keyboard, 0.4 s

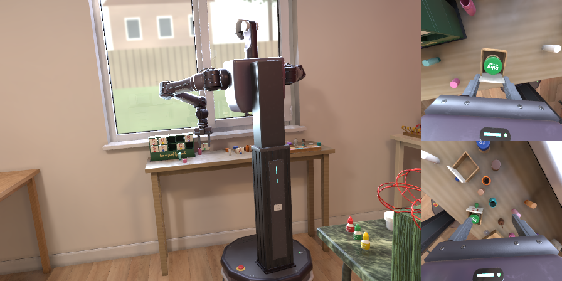R 307 360 2115, -1 100 0, 46 0 89, 90. L -70 384 2000, 0 100 0, 99 0 -16, 51. Base. Camera 481, -1 17 98, 100 7 0

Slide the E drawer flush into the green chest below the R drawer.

L> a81 r1 w4 q15 x8
